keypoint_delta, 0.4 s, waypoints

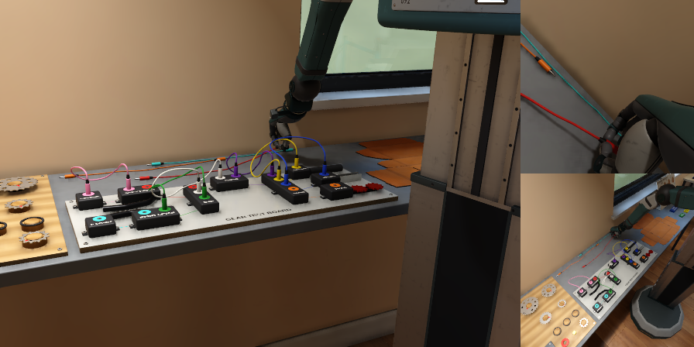R 63 394 1450, 4 99 10, -42 -7 91, 0, tips 17 37 105, 19 54 108, 6 43 67. Base. Camera 426, 1 31 95, 100 -2 0

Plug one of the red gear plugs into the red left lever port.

R493407476482501498485500499t502517490i504484488m500500497
